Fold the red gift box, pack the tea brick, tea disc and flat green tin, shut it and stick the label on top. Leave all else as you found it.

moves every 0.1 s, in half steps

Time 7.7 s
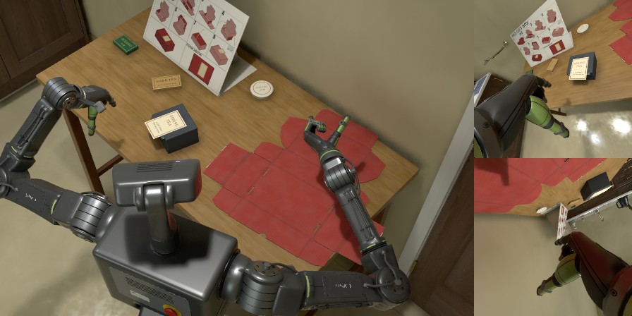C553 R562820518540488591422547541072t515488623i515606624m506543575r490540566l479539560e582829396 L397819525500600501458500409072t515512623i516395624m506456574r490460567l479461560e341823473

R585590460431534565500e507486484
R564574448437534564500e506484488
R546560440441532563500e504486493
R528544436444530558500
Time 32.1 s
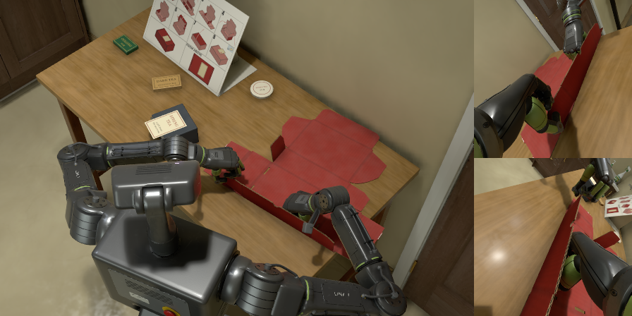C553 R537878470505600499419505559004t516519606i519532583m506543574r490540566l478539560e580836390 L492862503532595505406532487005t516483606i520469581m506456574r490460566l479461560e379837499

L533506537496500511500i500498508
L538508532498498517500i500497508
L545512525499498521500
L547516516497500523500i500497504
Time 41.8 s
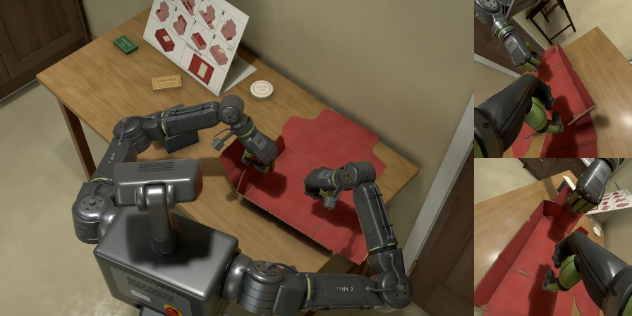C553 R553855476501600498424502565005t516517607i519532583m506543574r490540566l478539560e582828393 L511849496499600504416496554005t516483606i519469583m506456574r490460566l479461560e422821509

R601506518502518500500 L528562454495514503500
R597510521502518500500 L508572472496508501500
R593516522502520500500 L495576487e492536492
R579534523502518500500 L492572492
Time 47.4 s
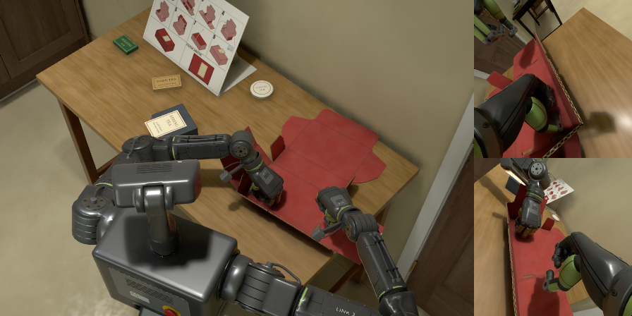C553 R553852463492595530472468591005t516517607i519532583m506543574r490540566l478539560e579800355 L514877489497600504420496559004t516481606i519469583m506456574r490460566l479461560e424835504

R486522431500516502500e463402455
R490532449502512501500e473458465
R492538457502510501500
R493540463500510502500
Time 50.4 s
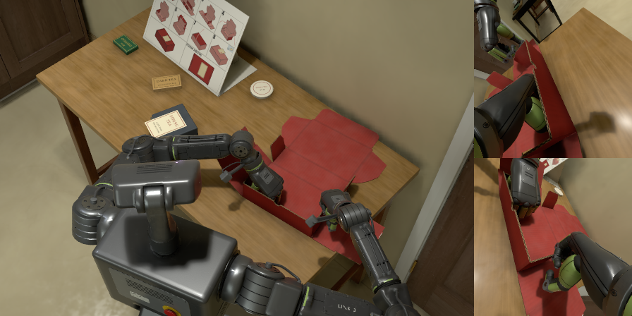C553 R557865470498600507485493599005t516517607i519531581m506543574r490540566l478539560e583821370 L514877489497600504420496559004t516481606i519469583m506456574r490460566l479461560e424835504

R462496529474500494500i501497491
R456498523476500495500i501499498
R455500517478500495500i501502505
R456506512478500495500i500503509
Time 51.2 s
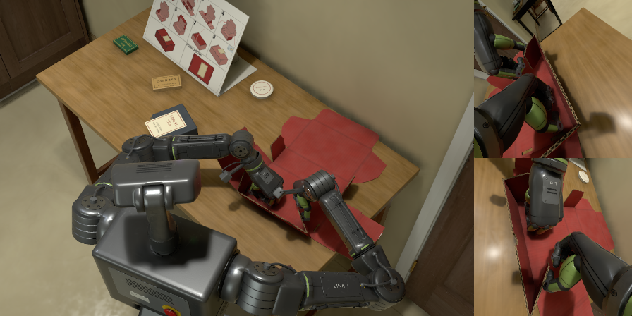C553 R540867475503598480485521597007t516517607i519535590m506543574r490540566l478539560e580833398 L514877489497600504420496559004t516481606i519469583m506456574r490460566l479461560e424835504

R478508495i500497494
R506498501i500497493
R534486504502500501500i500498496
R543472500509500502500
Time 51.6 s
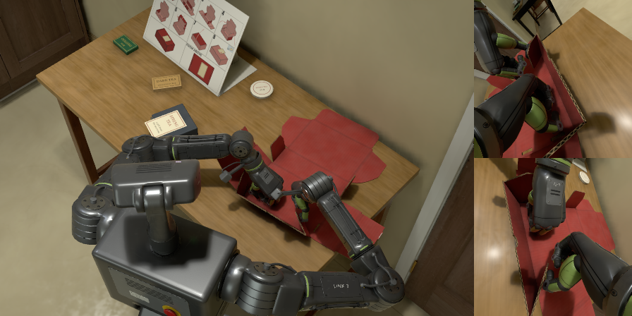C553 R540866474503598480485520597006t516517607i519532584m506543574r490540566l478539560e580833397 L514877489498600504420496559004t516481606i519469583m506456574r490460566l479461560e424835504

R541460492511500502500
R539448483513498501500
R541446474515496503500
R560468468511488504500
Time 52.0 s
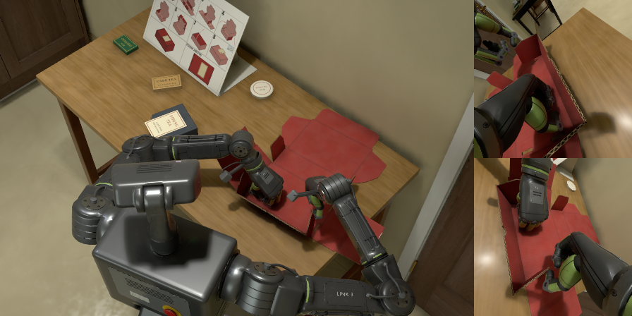C553 R548857472502599489484511598005t516517607i519531583m506543574r490540566l478539560e583826386 L514877489497600504420496559004t516481606i519469583m506456574r490460566l479461560e424835504

R582492465507480503500
R594506464505478503500
R596510463505478503500
R595512466504476501500
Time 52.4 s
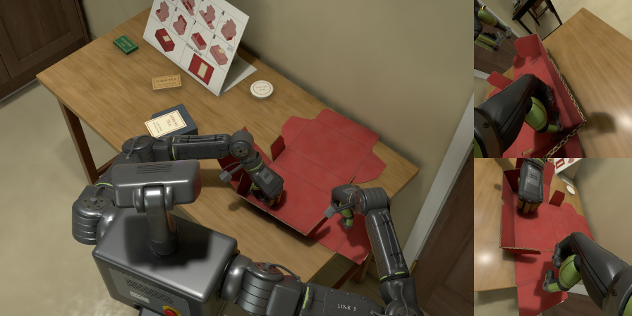C553 R568856462501600495468505595005t516517607i519531583m506543574r490540566l478539560e583817369 L514877489497600504420496559004t516481606i519469583m506456574r490460566l479461560e424836504

R591516467504476501500
R581532469504476501500
R567550472504478501500
R550566478502480501500
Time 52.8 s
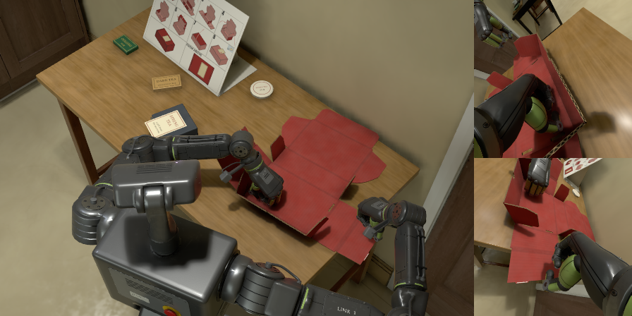C553 R585862455500600499452501588005t516517607i519531583m506543574r490540566l478539560e582815364 L514877489497600504420496559004t516481606i519469583m506456574r490460566l479461560e424836504

R533570484502482500500
R517554492
R506536499500496500500e501502506
R500526502e501502504
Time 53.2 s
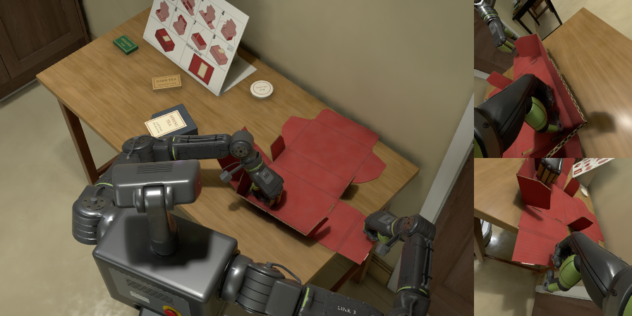C553 R590874452500600500445500583005t516517607i519531583m506543574r490540566l478539560e582817365 L514877489497600504420496559004t516481606i519469583m506456574r490460566l479461560e424835504

R500520502
R499514502
hold
R500500502
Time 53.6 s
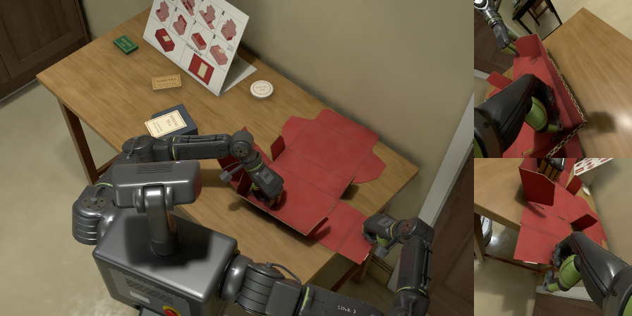C553 R590877453500600500444500583005t516517607i519531583m506543574r490540566l478539560e582818366 L514877489497600504420496559004t516481606i519469583m506456574r490460566l479461560e424836504

hold
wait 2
R491504506
R482508510
R482508512
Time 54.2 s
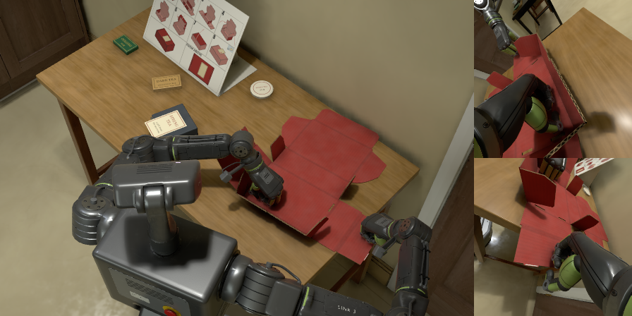C553 R588878453500600500444500583005t516517607i519531583m506543574r490540566l478539560e582818366 L514877489497600504420496559004t516481606i519469583m506456574r490460566l479461560e424836504

R488502511
R494498508
R494496508
R494492508
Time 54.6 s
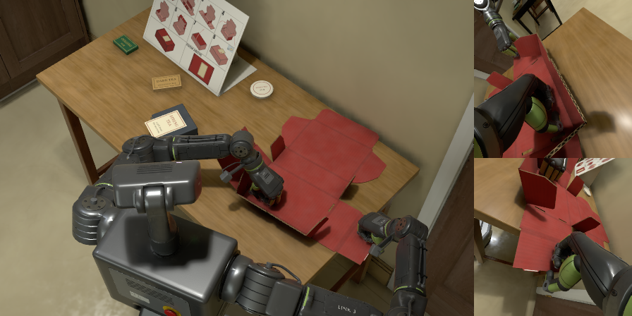C553 R587878454500600500445500583006t516516607i519531583m506543574r490540566l478539560e582819366 L514877489497600504420496559004t516482606i519469583m506456574r490460566l479461560e424836504

R492486508
R492478508
R492472508
R490464511
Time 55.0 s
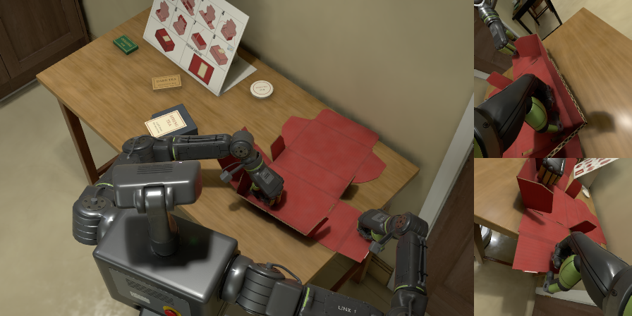C553 R586874455500600500445500583007t515515608i519531583m506543574r490540566l478539560e582818366 L514877489497600504420496559004t516482606i519469583m506456574r490460566l479461560e424836504

R486458511
R483452514
R478448520
R471444525
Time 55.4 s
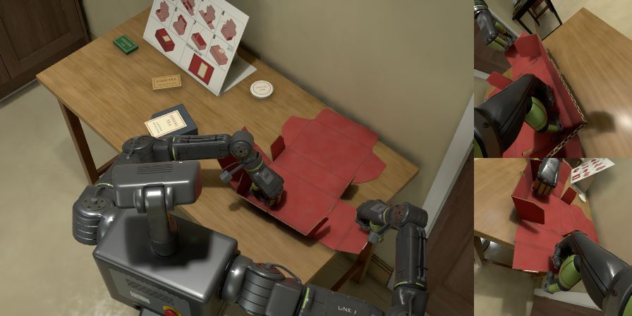C553 R583864457500600500445500583007t515515607i519531583m506543574r490540566l478539560e583817367 L514877489497600504420496559004t516482606i519469583m506456574r490460566l479461560e424836504

R464442529
R455442535
R446440541
R437446547
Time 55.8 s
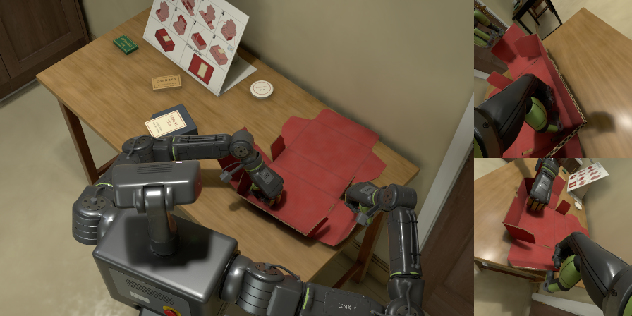C553 R574851464500600500445500583006t515516607i519531583m506543574r490540566l478539560e584819374 L514877489497600504420496559004t516481606i519469583m506456574r490460566l479461560e424836504

R434456550
R437472547
R442486544
R439492547505500503500
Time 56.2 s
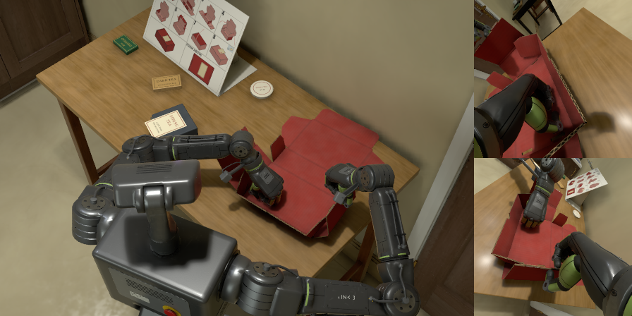C553 R560844474500600500445500583006t516517607i519531583m506543574r490540566l478539560e584823387 L514877489497600504420496559004t516481606i519469583m506456574r490460566l479461560e424836504

R432494553510500506500e494514546
R432502551512500509500
R437510547515500511500
R447518539517500512500
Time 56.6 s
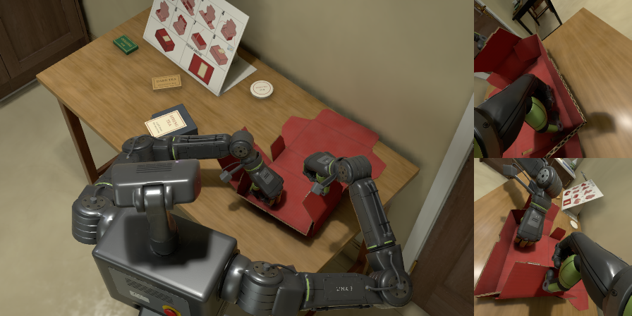C553 R546844485494599508445490583006t516517607i519531583m506543574r490540566l478539560e582827396 L514877489497600504420496559004t516481606i519469583m506456574r490460566l479461560e424835504

R463514527517500512500
R509494496507500504500
R555476463495500495500
R580480447488500493500
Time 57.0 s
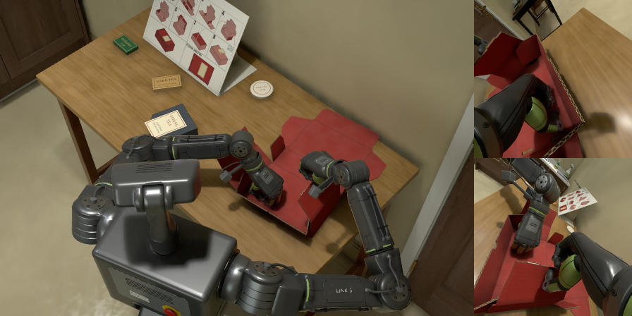C553 R546843484491599514445484582005t516517607i519531583m506543574r490540566l478539560e582827392 L514877489497600504420496559004t516481606i519469583m506456574r490460566l479461560e424835504

R582492444488500491500
R567504454490500492500
R553512465493500496500
R545516471493500497500
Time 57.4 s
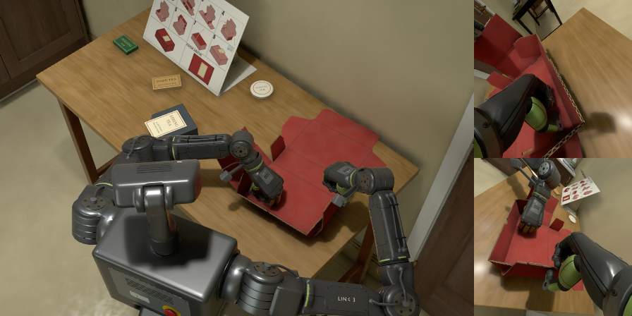C553 R561843473496600507445492583005t516517607i519531583m506543574r490540566l478539560e584822382 L514877489497600504420496559004t516481606i519469583m506456574r490460566l479461560e424835504

R543514474 L498526499
R534500478496500499500 L500496502
R525484484495500497500 L503462505
R519476485495500497500 L506426509498500499500
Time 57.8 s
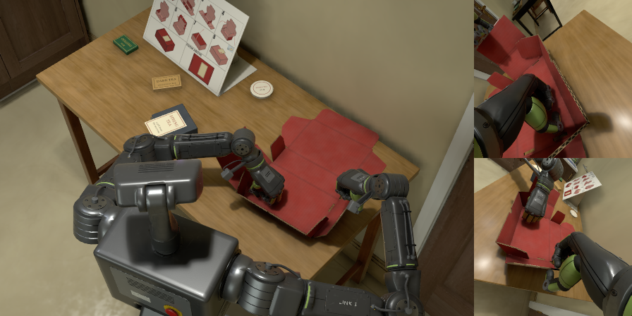C553 R569844468497600503445496583005t516517607i519531583m506543574r490540566l478539560e584820378 L515874489497600502420496560005t516482606i519469583m506456574r490460566l479461560e425834504

R517474486497500497500 L504412507
R519476494497496497500 L501414504500492502500
R520478508495492497500 L500422500502484508500e515446511
R517488527496490499500 L499438496503476512500
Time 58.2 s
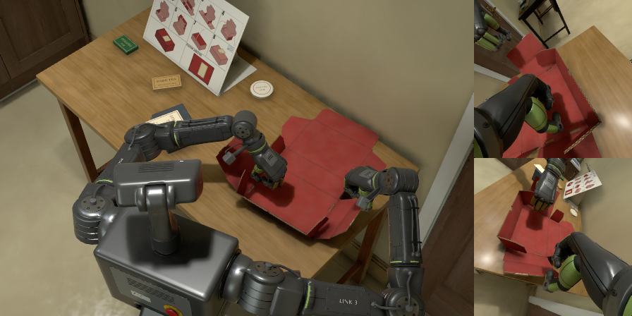C553 R574839467499600500442499582005t516517607i519531583m506543574r490540566l478539560e584819381 L515856490494600503417494555005t516483606i519469583m506456574r490460566l479461560e427824507

R509496541496488501500 L498454492503470514500
R505498546498486500500 L494466491504470516500
R505498546498486500500 L493470489504470516500
R505500546498486500500 L493474487506470515500
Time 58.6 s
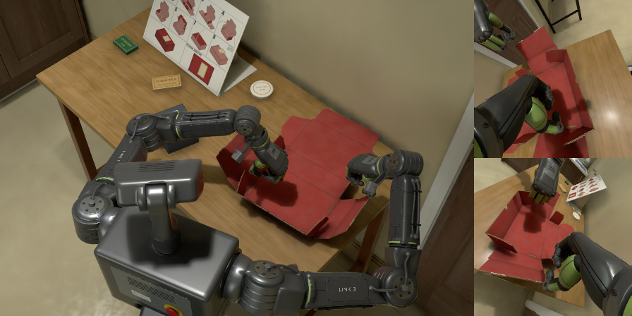C553 R576839477498600498434500575005t516517607i519531583m506543574r490540566l478539560e583822396 L514848489482598502408483534005t516483606i519469583m506456574r490460566l479461560e430815507

R505500546498486500500 L493476489506468515500
R505500546498486500500 L494478491504468516500
R505498546500488500500 L493476489504470516500
R504498544500488500500 L493476489506470515500
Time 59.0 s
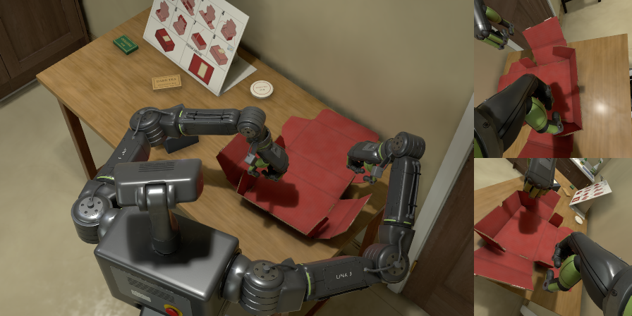C553 R578839487497600496427500568005t516517607i519531583m506543574r490540566l478539560e580821410 L513843487470596500405471511005t516483606i519469583m506456574r490460566l479461560e434809507

R504500544498486500500 L493476489505470513500
R505500546498486500500 L493478489503470514500
R504498542498488500500 L494480491503472514500
R502498524500492500500 L495486495502482510500
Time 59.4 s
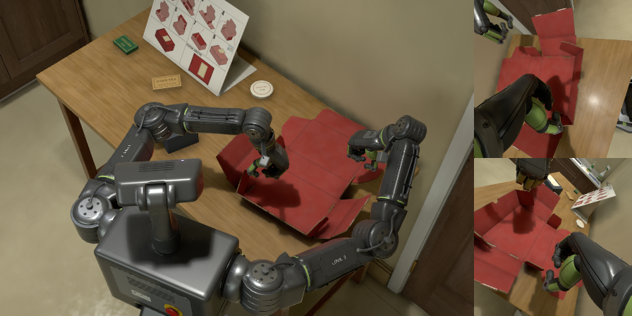C553 R579840496496600494421500561005t516517607i519531583m506543574r490540566l478539560e575816424 L512838485462592495408462491005t516483606i519469583m506456574r490460566l479461560e438803505

R497498507
hold
hold
L498498499
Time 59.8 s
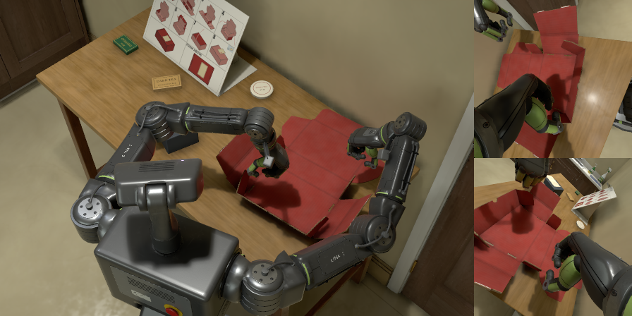C553 R580840498496600494419500559005t516517607i519531583m506543574r490540566l478539560e575816426 L512837484460591494410459486005t516483606i519469583m506456574r490460566l479461560e438802505

hold
R496496499 L497498497
R493496496 L495496495
R493496496 L495496495
R495496497
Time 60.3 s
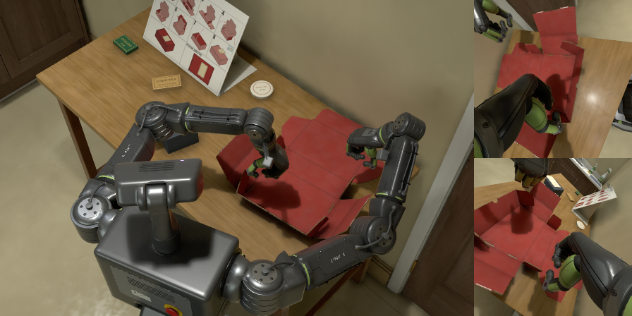C553 R579840497496600495419500559005t516517607i519531583m506543574r490540566l478539560e575816425 L511837483460591494410459486005t516483606i519469583m506456574r490460566l479461560e438802505

hold
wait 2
Lt500501503i500498509m500500503
Lt502507511i501484531m499499517r500501509l500501503
Lt501517516i502453543m498480540r498493535l501503519
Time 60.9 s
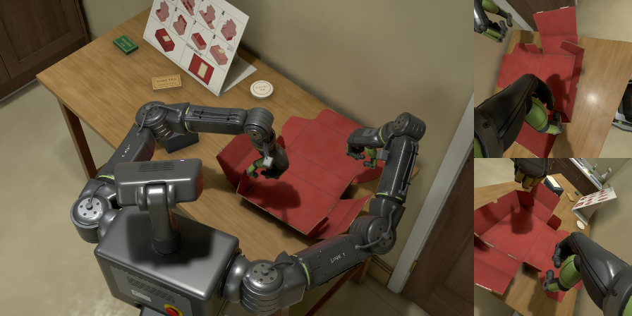C553 R579840497496600495419500559005t516517607i519531583m506543574r490540566l478539560e575816425 L511837483460591494410459486008t517484611i520466596m506457579r490461568l479461560e438802505

Lt499526513i501435531m498456546r496463553l498483543
Lt499521506i500444509m499446532r496437543l493447543
Lt498513500i500470497m500457511r498448521l490436522
Li500488497m500476501r502473503l495455501
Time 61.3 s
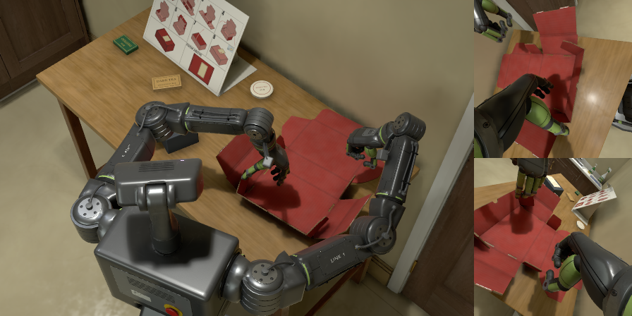C553 R579840497496600495419500559005t516517607i519531583m506543574r490540566l478539560e575816425 L511837483460591494410459486094t516510623i521398625m504404626r486407623l473417610e438802505

Lr501487498l500480493
Lr501491498l501493496
Ri500500502
Rt501497506i501506519m500500508r500499503 Ll499496498
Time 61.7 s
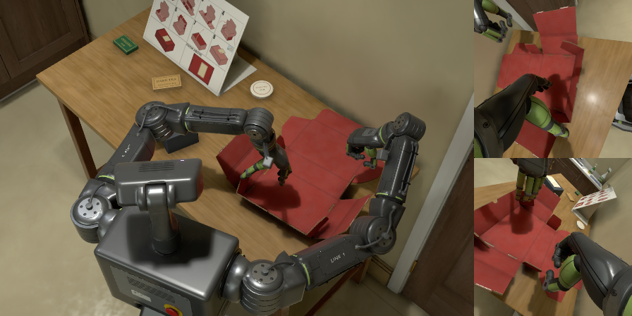C553 R579840497496600495419500559005t516517607i519531583m506543574r490540566l478539560e575816425 L511837483460591494410459486096t515512623i521394624m504394626r488394622l473399604e438802505

Rt502488514i502528539m499509529r500498518l501498510
Rt500479516i502558539m498535546r498519546l500505533
Rt500476510i501562521m498560540r497550552l496534547
Rt500483503i500547502m499546522r498562535l491562533
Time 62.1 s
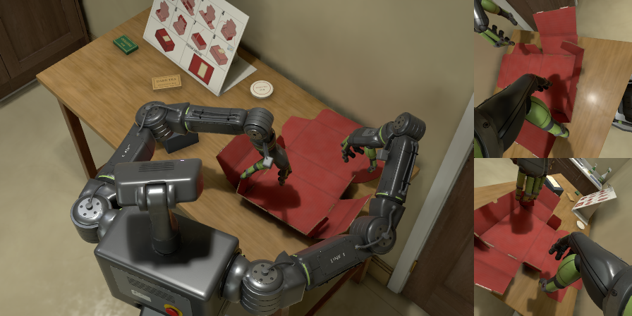C553 R579840497496600495419500559068t517497624i522584628m504575621r488556612l478544594e575816425 L511837483460591494410459486096t515512623i521394624m504394626r488393621l472396602e438802505

Rt498492500m500527503r500548510
Rt498497500m500512500r500523499l498530496
Rm500508499r500510498l501513494
Rt500502501i500498501m500497500r500500499l501502499
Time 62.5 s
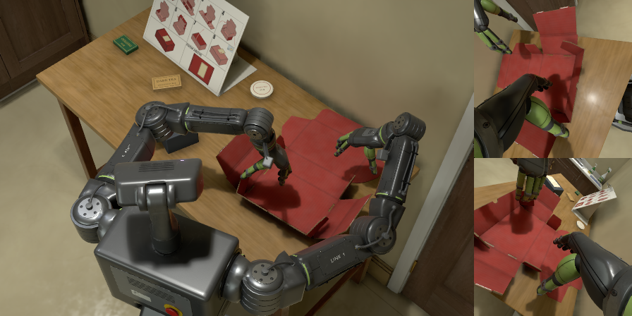C553 R579840497496600495419500559096t515488623i521605624m504605626r488605622l472599605e575816425 L511837483460591494410459486096t515512623i521394624m504394626r488393621l472395602e438802505

R498506499t500513501i500488501m500489500r500489499l500490504 L499506494500488500500
R498518499t500512501m500488500l500490504 L501520487501474498500e500500500
R498524499t500512501i500488500m500488500r500488500l500491504 L502528483501466498500e502506500
R496526499t500506499i500489500m500488500r500487500l500488501 L503528485501464498500e502512500
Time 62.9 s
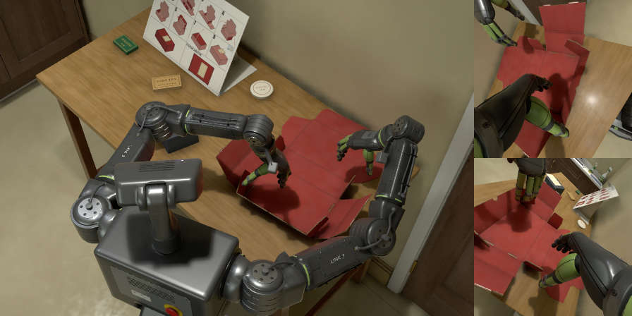C553 R579843497496600494419500559076t515502626i521593625m504592625r488593621l472591608e575818424 L512841481462592488413460472096t515512623i521394624m504394626r488393621l472395602e438802505

R496526499t500504498i500488500m500488500r500487500l500485501 L505528485501464496500
R498524499t500508499i500489500m500488500r500488500 L504526483501466496500
R498526499t500511500i500489500m500488500r500488500l500489500e501508498 L502528483501466498500
R498526499t500512500i500488500m500488500r500488500l500495500e501508496 L502530483501464498500
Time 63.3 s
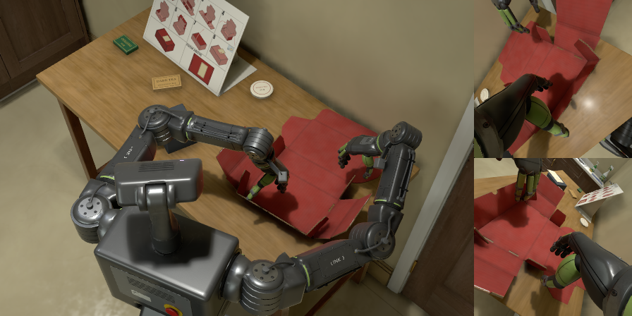C553 R579850498496600494419500559053t515510624i521578626m504577625r488577621l472575609e575821423 L514848478469593479423462449096t515512623i521394624m504394626r488393621l472395602e440805504

R498524499t500511500i500487500m500489500r500489500l500495500e500510498 L503536487501468498500
R496524499t500511500i500494500m500495500r500495500l500496500e498512499 L504548491501472498500
R496526499t500511500i500495500m500496500r500496500 L503556497501482498500
R496526499t500505499i500495499m500497499 L502560501
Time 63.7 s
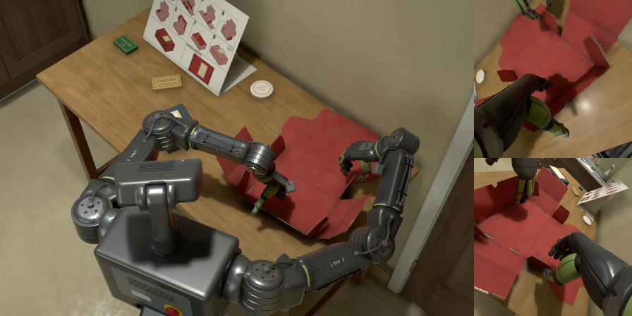C553 R579855497496600494419500559030t515522624i521567626m504567625r488568621l472569609e575824422 L515857475475593474434464434096t515512623i521394624m504394626r488393621l472395602e441810503

R496526499t499500500i500498500m500498500r500499500 L501552504
R496526499t500507499i500496499m500498500 L501540504500500500500
R498524499t502521494i500491497m500495498 L500534502
R498524499t500501500i500501500m501500500 L500534500
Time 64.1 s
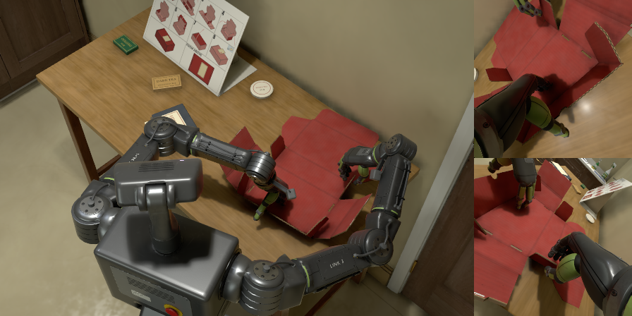C553 R579862497496600495419500559014t515533623i521561624m504564625r488566621l472568610e574826421 L517867477476594475434466433096t515512623i521394624m503398625r488393621l472395602e441815503

R498518500t500495501m500502500 L495534497m501495500
Rt499490503i500507502m500503501 Lm501492501
Lm502490501
Lm502488501
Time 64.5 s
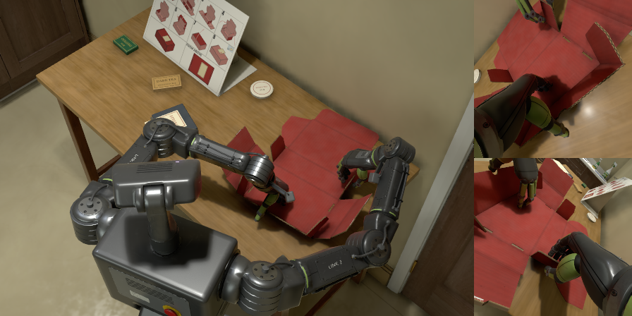C553 R578864497496600495419500559021t515529624i521565625m504565625r488566621l472568610e574827422 L517868477479595478434469432096t515512623i521395625m503401624r488393621l472395602e441816503

Lm502486501
Li501498499m502485501
Li500497499m503483500
R502498501 Li500497499m503482500
Lm503480499
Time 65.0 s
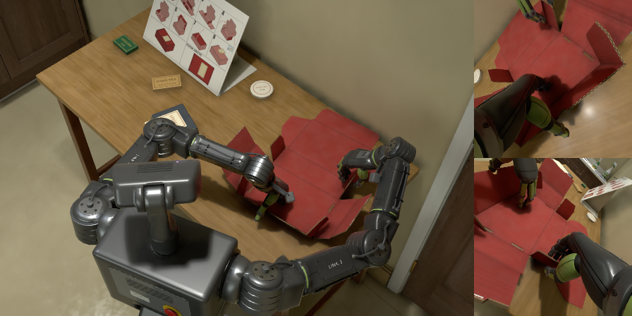C553 R579864497496600495419500559022t515528624i521565626m504565625r488566621l472568610e574827422 L517868478479595479434470431096t515512623i521394624m504401625r488393621l472395602e441816503

R500500502 Li500497499m503478499
hold
Li500499500m503477498
Li500501500
Rt500505500i500494500m500496500r500495500l501494500 L493530496i500502501m503476497
hold
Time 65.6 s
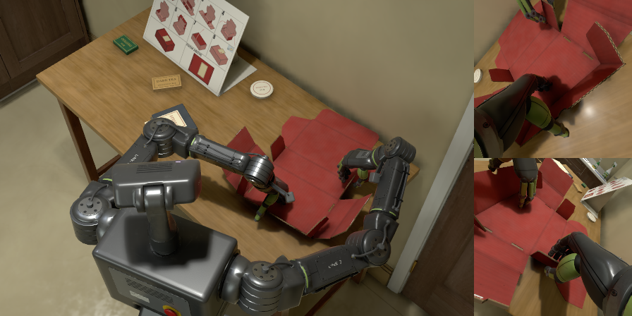C553 R579864497496600495419500559021t515529624i521564626m504564625r488565622l472567610e574827422 L517868477479595479434470431096t515512623i521393624m504401625r488393621l472395602e441816503

Rt500505500i500494500m500495500r500495500l500494500 Lm503475496
Rt500504500i500494500m500495500r500495500l500494500 Lm503474496
Rt500504500i500494500r500495500l500494500 Lm503474495
Rt500504500i500494500m500495500r500495500l500494500 Lm503473495
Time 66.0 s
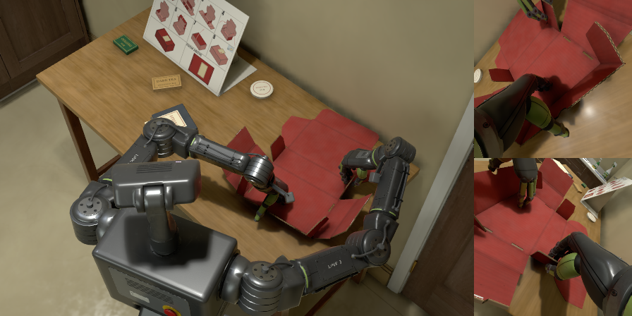C553 R579864497496600495419500559009t515534624i521557626m504559625r488559622l472559610e574827422 L517868477479595479434470431096t515512623i521394624m504400625r488393621l472395602e441816503

Rt500504500i500494499m500495500r500495500l500495500
Rt500504500m500495500r500495500 Lm503473495
Rt499500500i500498500m500495500r500495500 Lm503473494
Rt502518493i499490496m500497498r500494500l500496500 Lm503472494
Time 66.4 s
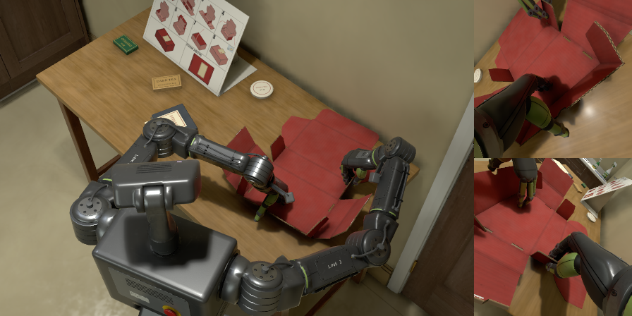C553 R579864497496600495419500559001t515537625i521553626m504553626r488552622l472553610e574827422 L517868477479595479434470431096t515512623i521394624m504399625r488393621l472395602e441816503

Rt504533483i498481491m501494495
Rt507543474i498476487m501491494 Lm503472494
R502500501t506540475i497475486m501490494r501493497
Rt506539476i498474486m500489494 Lm503471494
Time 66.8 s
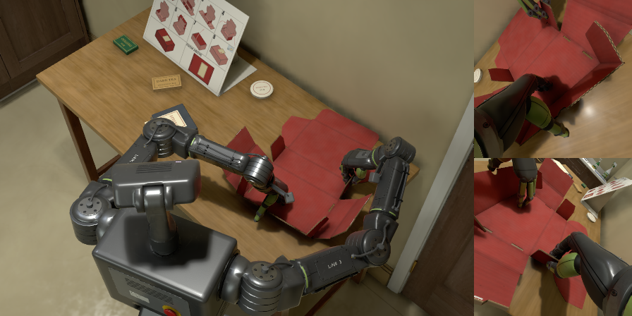C553 R578864497496600495419500559000t516541623i521553626m505553624r487549622l472550610e574827422 L517868477479595479434470431096t515512623i521394624m504399625r488393621l472395602e441816503

Rm500488494
Ri497473485r501498499 Lm503471493
R500496498503500497500
R494490491512502491500
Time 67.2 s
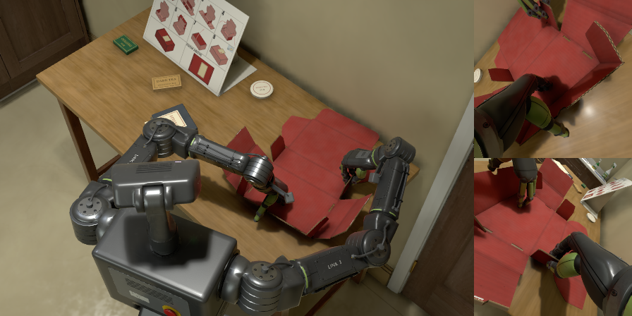C553 R578864497497600496419500559000t516541623i521553626m504553625r488545620l472550610e574828421 L517868477479595479434470431096t515512623i521394624m504398624r488393621l472395602e441816503

R488486484519502485500
R485484479521500485500 Lm503470493
R482486477521500485500
R480486478521500485500r499500500
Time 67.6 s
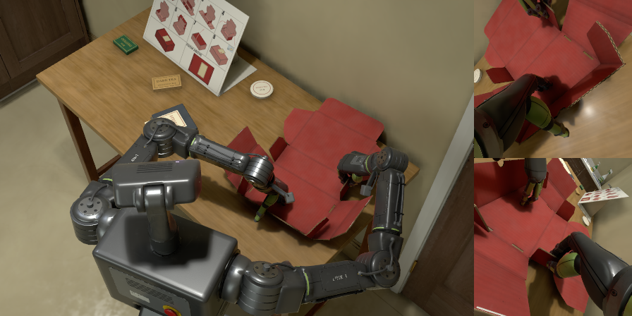C553 R576861494509599511420500560000t516541623i521553626m504553625r488544620l472550610e579831407 L517868477479595479434470432096t515512623i521394624m505397624r488393621l472395602e441816503

R479488478521498485500 Lm501472494
R476488477521498485500e514496435 Lm501474494
R474490477522500487500 Lm500475495
R474494477522500487500i497472485r500501501 Lm500476495
